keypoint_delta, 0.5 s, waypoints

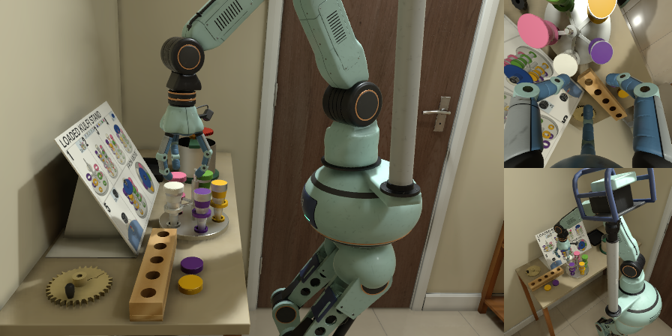R -140 313 855, 0 100 0, 45 0 -89, 62, tips 0 -39 147, 34 19 147, -34 20 146. Base. Camera 1292, 2 33 94, 100 -7 0

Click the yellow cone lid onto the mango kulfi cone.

R546613335494501490505499506t500500500i500500500m500500500 B500500500
